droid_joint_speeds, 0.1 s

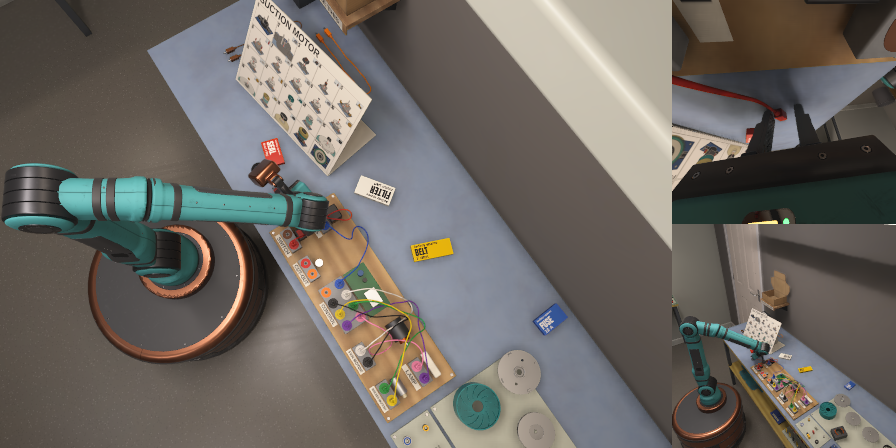R joints 51 -3 125 28 87 -140, 402 -253 16, 11 62 -78, -99 17 0, 29. Base. Camera 184 -614 1268, 19 14 -97, 57 -82 -1

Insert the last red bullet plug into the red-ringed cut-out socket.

[0.00, 0.01, -0.01, 0.00, 0.02, 0.00, 1.00, 0.000, 0.000, 0.00]
